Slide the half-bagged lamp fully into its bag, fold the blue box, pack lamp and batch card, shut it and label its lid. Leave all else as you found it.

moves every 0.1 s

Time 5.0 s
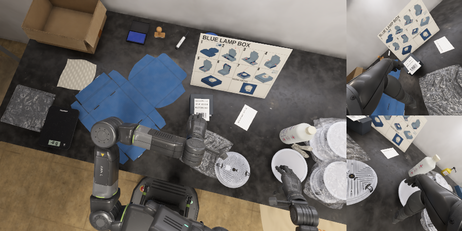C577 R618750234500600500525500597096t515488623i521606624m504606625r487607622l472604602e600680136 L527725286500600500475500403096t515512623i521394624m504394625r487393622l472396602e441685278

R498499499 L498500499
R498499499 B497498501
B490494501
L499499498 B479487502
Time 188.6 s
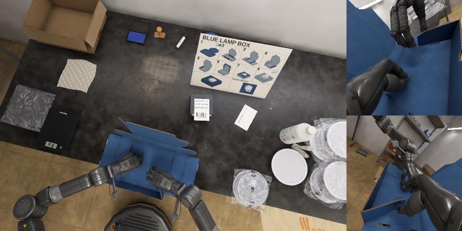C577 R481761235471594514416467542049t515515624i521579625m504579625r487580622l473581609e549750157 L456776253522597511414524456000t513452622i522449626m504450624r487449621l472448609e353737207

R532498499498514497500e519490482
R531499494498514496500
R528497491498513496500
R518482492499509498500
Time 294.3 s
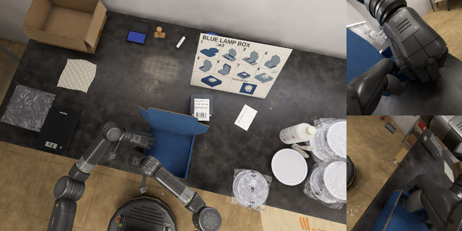C577 R458774254517598505404516521004t514535624i517554625m504554625r488556620l473557608e532726199 L463774276515599497404515521004t515461622i522442625m505441624r488440621l473439609e388740225

R479499502500501500500 L478499501t502480492l501501500
R479499502 L479499500
R482498502t502524490i503483492 L482498500
R487498501 L486498500
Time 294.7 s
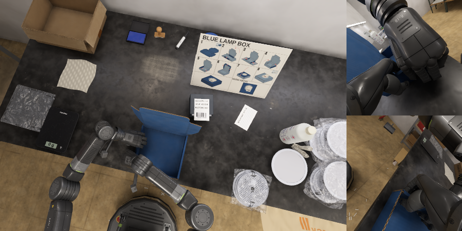C577 R449774255517598504404516522004t514535624i517554625m504554625r488556620l473557608e525726201 L455774277515599496404515522004t515461623i522442625m505441625r488440620l473439609e383740224

R491498501 L490499499500501500500e492498500
R494499501e494497503 L493499498
R497499500
R500498500
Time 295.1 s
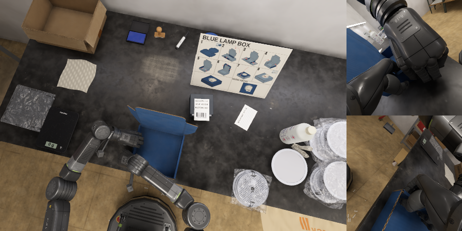C577 R446774255517598504404516522004t514535624i517554625m504554625r488556620l473557608e522725202 L452774277515599496404515523004t515461623i522442625m505441625r488440620l473439609e380740224

hold
L501499498
hold
Lt501490497i499508497m500503499r500501500
Rt501524490i503482492 L501498498t500501500i500501500m500501500r500501500l500501500
Li500499500m500499500r500499500l500499500
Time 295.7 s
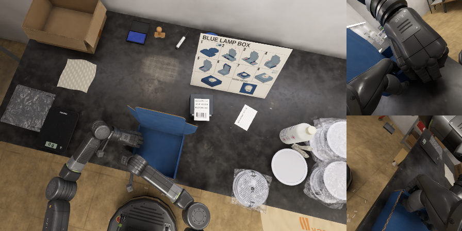C577 R446774255517598505404516522004t514535624i517554625m504554625r488556620l473557608e522725202 L452774277515599496404515523005t515462623i522442625m505441625r488440621l473439609e380740224

L501497498t500501500i500498500m500498500r500498500l500498500
L501489499t500501500i500498500m500497500r500497500l500497500
L501473499t501502500i500497500m500497500r500496500l500496500
L501460499t500510500i500492500m500493500r500492500l500492500
